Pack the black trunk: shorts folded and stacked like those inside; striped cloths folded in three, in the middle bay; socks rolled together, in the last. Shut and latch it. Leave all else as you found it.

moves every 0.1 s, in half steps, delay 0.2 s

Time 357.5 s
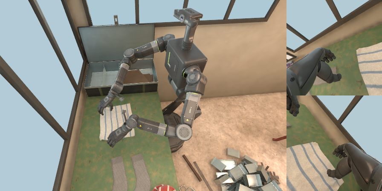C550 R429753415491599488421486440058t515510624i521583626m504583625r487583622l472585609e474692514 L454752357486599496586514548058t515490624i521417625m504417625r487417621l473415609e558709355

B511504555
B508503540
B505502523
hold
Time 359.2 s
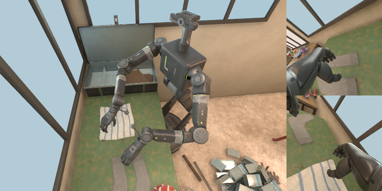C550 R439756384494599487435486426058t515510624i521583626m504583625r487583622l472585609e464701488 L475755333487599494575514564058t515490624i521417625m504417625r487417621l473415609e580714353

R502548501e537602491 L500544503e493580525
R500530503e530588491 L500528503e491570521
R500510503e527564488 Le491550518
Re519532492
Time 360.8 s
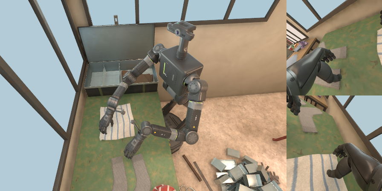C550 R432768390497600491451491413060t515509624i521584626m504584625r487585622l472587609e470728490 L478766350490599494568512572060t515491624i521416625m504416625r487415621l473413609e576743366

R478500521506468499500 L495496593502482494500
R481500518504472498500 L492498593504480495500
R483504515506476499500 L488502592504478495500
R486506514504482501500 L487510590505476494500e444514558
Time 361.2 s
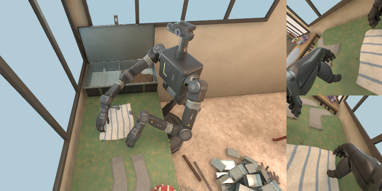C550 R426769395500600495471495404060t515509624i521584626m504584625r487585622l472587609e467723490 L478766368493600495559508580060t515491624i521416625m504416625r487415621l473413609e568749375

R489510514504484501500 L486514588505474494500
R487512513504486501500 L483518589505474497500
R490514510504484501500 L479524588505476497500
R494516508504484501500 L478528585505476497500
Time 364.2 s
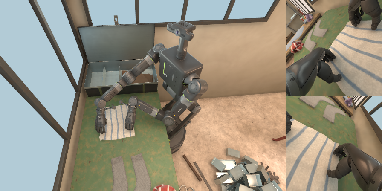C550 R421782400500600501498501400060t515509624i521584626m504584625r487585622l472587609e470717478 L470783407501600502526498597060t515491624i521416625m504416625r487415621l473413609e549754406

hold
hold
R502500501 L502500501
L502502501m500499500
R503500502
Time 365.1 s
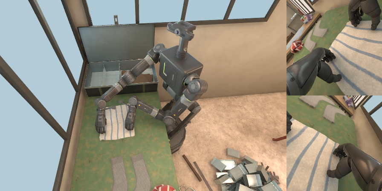C550 R421783400500600501498501400060t515509624i521584626m504584625r487585622l472587609e470717478 L470783407500600501526499597060t515491624i521416625m504415625r487415621l473413609e549754406

hold
Rt500506500i500495500m500495500r500495500l500496500 Lt500494500i500505500m500505500r500505500l500505500
hold
Rt500505500i500495500r500495500l500496500 Lt500495500i500505500r500505500l500504500
Rt500504500i500495500m500495500r500495500l500496500 Lt500496500i500505500m500505500r500505500l500504500
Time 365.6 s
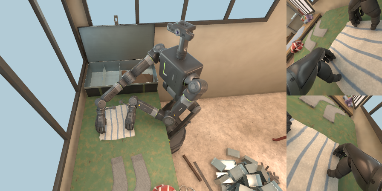C550 R421783399500600501498501400055t515512624i521582626m504582625r487582622l472584610e470717478 L470783407500600501526499597056t515488624i521418625m504418625r487418621l473416609e549754406

Rt500504500i500495500r500495500l500496500 Lt500496500i500505500r500505500l500505500
Rt500504500i500495500m500495500r500494500l500496500 Li500505500m500504500r500505500
Rt500504500i500495500m500496500r500494500l500496500 Lt500496500i500505500m500504500r500505500l500504500
Rt500504500i500494500m500496500r500494500l500496500 Lt500496500i500505500m500504500r500505500l500505500
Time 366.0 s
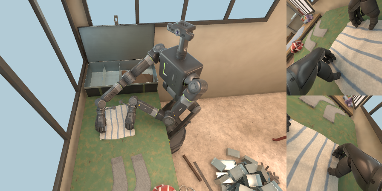C550 R421783399500600501498501400045t515517624i521576626m504577625r487576622l472579610e470717478 L470783407500600501526499597045t515483624i521422625m504423625r487424621l473422609e549754406

Rt500504500i500494500m500496500r500494500l500496500 Lt500496500i500505500m500504500r500505500
Rt500504500i500494500m500496500r500494500l500496500 Lt500496500i500505500m500504500r500505500l500504500
Rt500504500i500494500m500496500r500494500l500496500 Lt500496500i500505500m500504500r500505500l500505500
Rt499504500i500494499m500496500r500494500l500495500 Lt500496500i500505500m500504500r500505500l500505500
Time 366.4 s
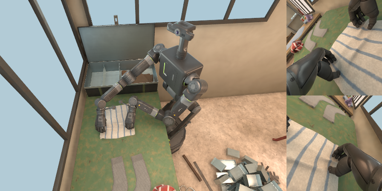C550 R421783399500600501498501400034t515522624i521570626m504571625r487568622l472574610e470717478 L470783407500600501526499597036t515478624i521427625m504428625r487430621l473427609e549754406

Rt499504500i500494499m500496500r500494500l500495500 Lt500496500i500505500m500504500r500505500l500505500
Rt500504500i500495500m500496500r500494499l501494500 Lt500496500i500506500m500504500r500505500l500505500
Rt500504500m500496500r500494499l501494500 Lt500496500i500506500m500504500r500505500l500505500
Rt500505500i500496500m500496500r500494500l500494500 Lt500496500i500506500m500504500r500505500l500505500
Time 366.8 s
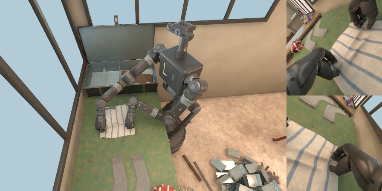C550 R421783400500600501498501400023t515526624i521563625m504566625r487560622l472568610e470717478 L470783407500600501526499597026t515474624i521432626m504433625r487437621l473433609e549754406

Rt500505500i500495500m500496500l500494500 Lt500496500i500506499m500504500r500505500l500505500
Rt500505500i500495500m500496500r500495500l500494500 Lt499496500i500507499m500504500r500505500l500505500
Rt500505500i500495500m500496501r500494500l500494500 Lt499495500i500506500m500504500r500505500l500505500
Rt500505500i500495500m500496501r500494500l500494500 Lt500495500i500505500m500504500r500505500l500505500
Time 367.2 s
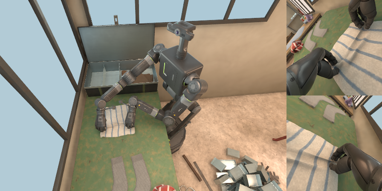C550 R421783399500600501498501400013t515532624i521558625m504561625r487554622l472560610e470717478 L470783407500600501526499597016t516469624i521439625m504438625r487443622l473440609e549754406

Rt500505500i500494500m500495500l500494500 Lt500495500i500506500m500504500r500505500l500505500
R502500501t500506500i500494500m500495500l500494500 Lt500495500i500506500m500504500r500505500l500505500
Rt500506500i500493499m500495500 Lt500495500i499507499m500504500r500504500l500505500
Rt500508500m500495500 Lt500494500i499508498m500505500l500504500
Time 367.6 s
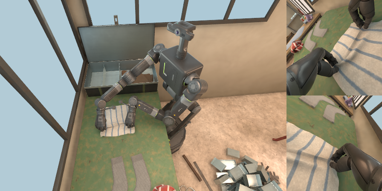C550 R421783399500600501498501400002t515537625i521553626m504555625r487547622l472552610e470717478 L470783407500600501526499597005t515463625i522445626m504443625r487450622l473446609e549754406

Rt500503499m500494500 Lt500493500m500505500
Rt500512496i499493498m500498499 Lt500494499i500502499m500505500
Rt502527489i498485494m501494496 Lt500496498i500502499m500506499
Rt504540480i497479490m501491494 Lt500488496i499506498m500503498
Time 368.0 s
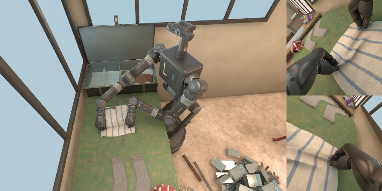C550 R421782399500600502498502400000t515538626i522551626m504549626r487547622l472549610e470717477 L470783407500600501526499597000t515462626i521447626m504447626r487453622l473451610e549754406

Rt505543476i495477488m501490494 Lt502473489i498514494m500506496
Lt504460480i498521490m501509494
Rm500489494 Lt506456476i498524488m501510494
hold
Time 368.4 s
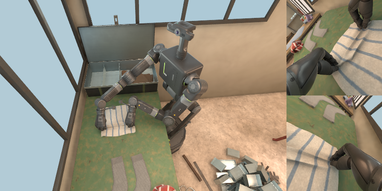C550 R421783399500600502498502400000t515541625i522550626m506550625r487547622l472549610e470717477 L470783407500600502526498597000t515461626i520447626m504449625r487453622l473451609e549754406

hold
hold
hold
hold
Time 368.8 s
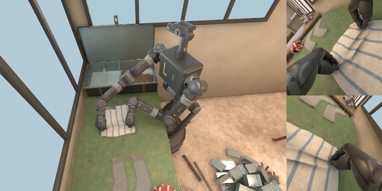C550 R421783399500600502498502400000t515541625i523550626m506550625r487547622l472549610e470717477 L470783407500600502526498597000t516460626i522447626m503449625r487453622l473451609e549754406

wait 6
R502494501 L503496500
R502486501 L503488500
R502476501 L500476500
R503466502 L500468500
R505464504 L502466501499502502500
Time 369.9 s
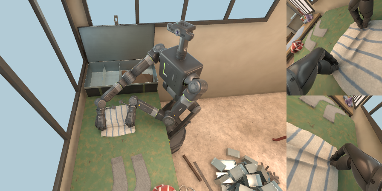C550 R421782400500600502498502400000t515541625i523550626m506550625r487547622l472549610e470717478 L470782407501600502526498597000t516460626i522447626m503449625r487453622l473451609e549754406

R503464505497502500500 L504466501496504502500
R503466505497504500500 L504466501494506501500
R504466508497504500500 L504466501494506501500
R505466509496504499500 L506468502496506502500e499500504
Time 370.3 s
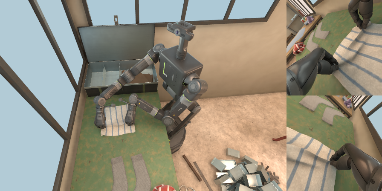C550 R421776400500600501497501400000t515541625i523550626m506550625r487547622l472549610e468718483 L470776407500600501527500596000t516460626i522446626m503449625r487453622l473451609e547753405

R506468512496504499500e485502534 L509468502496508502500e505508519
R507466513497506500500 L509468502494508501500e506510528
R507466513497506500500 L508468503493506502500e503508528
R507474511 L506474502496504502500e504506521
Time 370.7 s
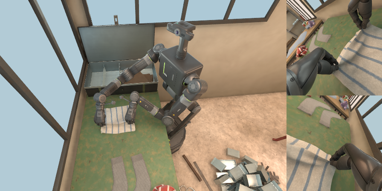C550 R422769402500600499494499400000t516541625i523550626m506550625r487547622l472549610e465719490 L471769407499600497532503595000t516460626i522446626m503449625r487453622l473451609e547754406

R505482509497502500500 L507482501496504502500e503504515
R505488504 L504490498
L503496500
hold
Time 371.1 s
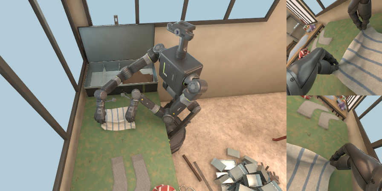C550 R423764404500600497491497400000t516541625i523550626m506550625r487547622l472549610e463720495 L472764407498600494535507593000t516460626i522446626m503449625r487453622l473451609e548755411

hold
hold
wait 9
R502484507497504500500 L502484504500504500500e497500510
R500470516497508500500 L499468507499506502500e494500523
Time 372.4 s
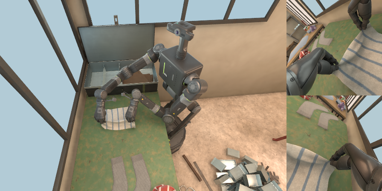C550 R423764404500600496491496400000t516541625i523550626m506550625r487547622l472549610e463720496 L472764407497600493535507593000t516460626i522446626m503449625r487453622l473451609e548755411

R496452530494514501500 L498450512498510503500e488496534
R494440539492516501500 L496442512495512503500e483494535
R492434542492518501500 L495452509496510502500e484492526
R493438538492518501500 L498474506
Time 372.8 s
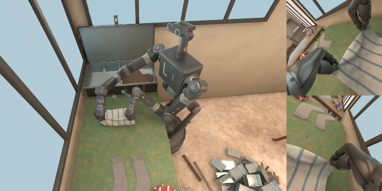C550 R422757408499600494484494401000t516541625i523550626m506550625r487547622l472549610e462720501 L471757409496600492540509591000t516460626i522446626m503449625r487453622l473451609e547755415

R495460522
R501484506
hold
hold
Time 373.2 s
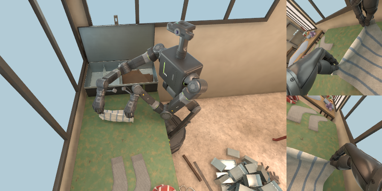C550 R421747414497599489475489404000t516541625i523550626m506550625r487547622l472549610e460719510 L471752410495599491543510590000t516460626i522446626m503449625r487453622l473451609e544754418

hold
L503498500
hold
hold
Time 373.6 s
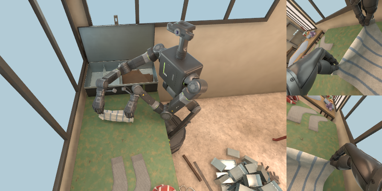C550 R421747414498599489475489404000t516541625i523550626m506550625r487547622l472549610e460719510 L471753410495599491543510590000t516460626i522446626m503449625r487453622l473451609e545754418

hold
hold
hold
hold
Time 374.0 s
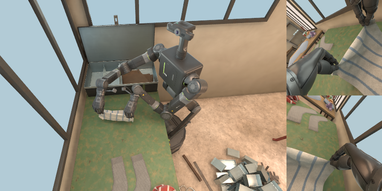C550 R421747414497599489475489404000t516541625i523550626m506550625r487547622l472549610e460719510 L471753410495599491543510590000t516460626i522446626m503449625r487453622l473451609e545754418

hold
hold
hold
hold
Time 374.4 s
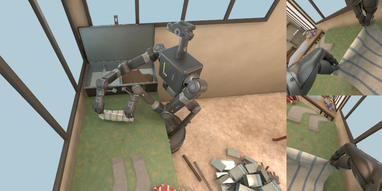C550 R421747414497599489475489404000t516541625i523550626m506550625r487547622l472549610e460719510 L471753410495599491543510590000t516460626i522446626m503449625r487453622l473451609e545754418

hold
hold
hold
hold
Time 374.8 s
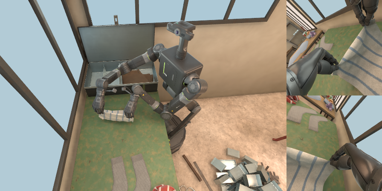C550 R421747414497599489475489404000t516541625i523550626m506550625r487547622l472549610e460719510 L471753410495599491543510590000t516460626i522446626m503449625r487453622l473451609e545754418

hold
hold
hold
hold
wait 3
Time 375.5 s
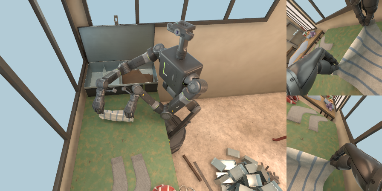C550 R421747414497599489475489404000t516541625i523550626m506550625r487547622l472549610e460719510 L471753410495599491543510590000t516460626i522446626m503449625r487453622l473451609e545754418

hold
hold
hold
hold
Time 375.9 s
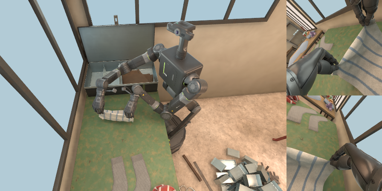C550 R421747414497599489475489404000t516541625i523550626m506550625r487547622l472549610e460719510 L471753410495599491543510590000t516460626i522446626m503449625r487453622l473451609e545754418

hold
hold
hold
hold
hold
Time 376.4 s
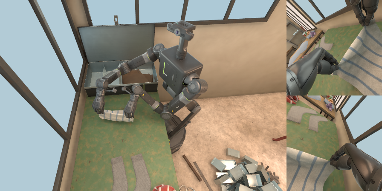C550 R421747414497599489475489404000t516541625i523550626m506550625r487547622l472549610e460719510 L471753410495599491543510590000t516460626i522446626m503449625r487453622l473451609e545754418

hold
hold
hold
hold
hold
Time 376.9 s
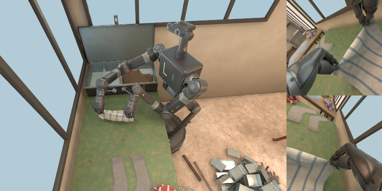C550 R421747414497599489475489404000t516541625i523550626m506550625r487547622l472549610e460719510 L471753410495599491543510590000t516460626i522446626m503449625r487453622l473451609e545754418

hold
hold
hold
hold
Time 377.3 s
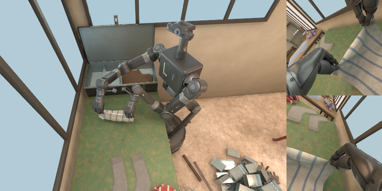C550 R421747414497599489475489404000t516541625i523550626m506550625r487547622l472549610e460719510 L471753410495599491543510590000t516460626i522446626m503449625r487453622l473451609e545754418

hold
hold
hold
hold
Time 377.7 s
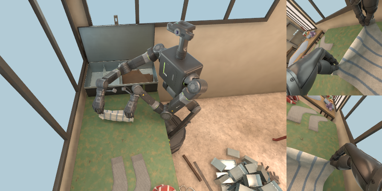C550 R421747414497599489475489404000t516541625i523550626m506550625r487547622l472549610e460719510 L471753410495599491543510590000t516460626i522446626m503449625r487453622l473451609e545754418

hold
hold
hold
hold
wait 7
